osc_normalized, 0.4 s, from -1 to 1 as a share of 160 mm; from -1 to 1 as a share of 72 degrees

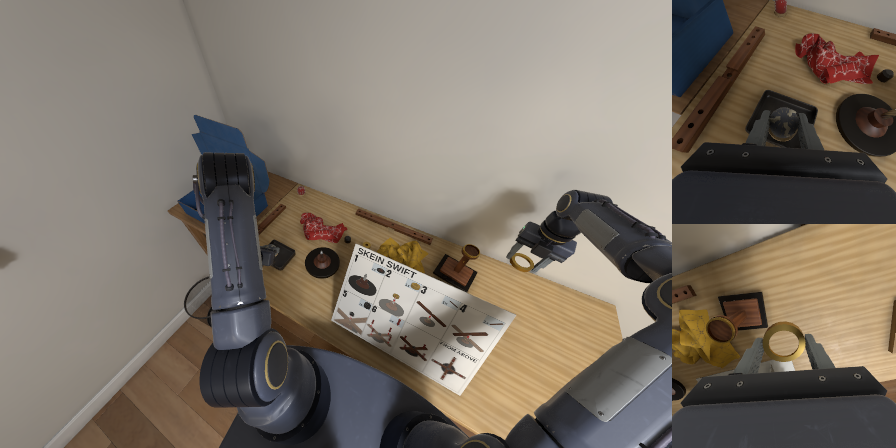R 606 -335 975, 0 0 -100, -32 -95 0, 59. L 425 458 835, 73 12 -68, 16 -99 0, 38. Base. Camera 45 30 1572, 61 25 -75, 39 -92 0

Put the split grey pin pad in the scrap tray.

[0.002, 0.000, -0.001, 0.000, 0.000, 0.000, 0.11, 0.095, 0.005, -0.288, 0.000, 0.000, 0.000, 0.48, 0.000, 0.000, 0.000]
